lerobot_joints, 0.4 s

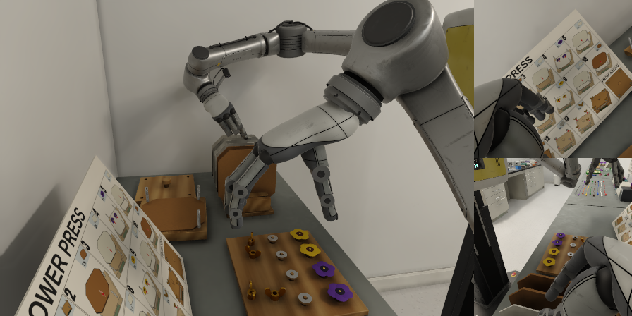R joints 78 65 -84 80 144 -93 -60, 537 -323 217, -57 -8 -82, -13 99 0, 3, tips 16 37 134, 17 65 136, 7 47 80, -11 43 71. L joints 34 43 -26 144 36 -116 61, 519 217 257, 0 0 -100, -100 0 0, 104, tips 9 10 133, 25 -112 135, 6 -113 135, -11 -113 131. Torso joints 742. Base. Camera 599 571 454, -5 -94 -33, -100 5 2
{"right_j1.pos": 78.1, "right_j2.pos": 65.0, "right_j3.pos": -83.5, "right_j4.pos": 79.9, "right_j5.pos": 144.2, "right_j6.pos": -92.7, "right_j7.pos": -60.2, "right_grip.pos": 3, "right_thumb_x.pos": 16.3, "right_thumb_y.pos": 36.7, "right_thumb_z.pos": 133.9, "right_index_x.pos": 17.3, "right_index_y.pos": 65.1, "right_index_z.pos": 135.6, "right_middle_x.pos": 6.6, "right_middle_y.pos": 47.1, "right_middle_z.pos": 79.8, "right_ring_x.pos": -10.6, "right_ring_y.pos": 43.0, "right_ring_z.pos": 70.8, "left_j1.pos": 34.0, "left_j2.pos": 42.7, "left_j3.pos": -25.8, "left_j4.pos": 144.4, "left_j5.pos": 36.4, "left_j6.pos": -115.5, "left_j7.pos": 61.5, "left_grip.pos": 100, "left_thumb_x.pos": 8.8, "left_thumb_y.pos": 10.0, "left_thumb_z.pos": 133.1, "left_index_x.pos": 24.9, "left_index_y.pos": -112.4, "left_index_z.pos": 134.9, "left_middle_x.pos": 6.5, "left_middle_y.pos": -112.6, "left_middle_z.pos": 135.3, "left_ring_x.pos": -11.3, "left_ring_y.pos": -113.2, "left_ring_z.pos": 131.3, "t1.pos": 741.7, "forward.pos": 0.0, "left.pos": 0.0, "turn_left.pos": 0.0}

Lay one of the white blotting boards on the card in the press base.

{"right_j1.pos": 75.1, "right_j2.pos": 63.3, "right_j3.pos": -83.3, "right_j4.pos": 78.8, "right_j5.pos": 142.3, "right_j6.pos": -91.0, "right_j7.pos": -61.8, "right_grip.pos": 3, "right_thumb_x.pos": 16.6, "right_thumb_y.pos": 36.8, "right_thumb_z.pos": 133.9, "right_index_x.pos": 17.2, "right_index_y.pos": 64.5, "right_index_z.pos": 135.6, "right_middle_x.pos": 6.7, "right_middle_y.pos": 46.9, "right_middle_z.pos": 79.7, "right_ring_x.pos": -10.6, "right_ring_y.pos": 43.6, "right_ring_z.pos": 70.5, "left_j1.pos": 33.9, "left_j2.pos": 42.7, "left_j3.pos": -25.8, "left_j4.pos": 144.5, "left_j5.pos": 36.4, "left_j6.pos": -115.5, "left_j7.pos": 61.5, "left_grip.pos": 100, "left_thumb_x.pos": 8.8, "left_thumb_y.pos": 10.0, "left_thumb_z.pos": 133.1, "left_index_x.pos": 24.9, "left_index_y.pos": -112.4, "left_index_z.pos": 134.9, "left_middle_x.pos": 6.5, "left_middle_y.pos": -112.6, "left_middle_z.pos": 135.3, "left_ring_x.pos": -11.3, "left_ring_y.pos": -113.2, "left_ring_z.pos": 131.3, "t1.pos": 741.8, "forward.pos": 0.1, "left.pos": 0.0, "turn_left.pos": 0.0}
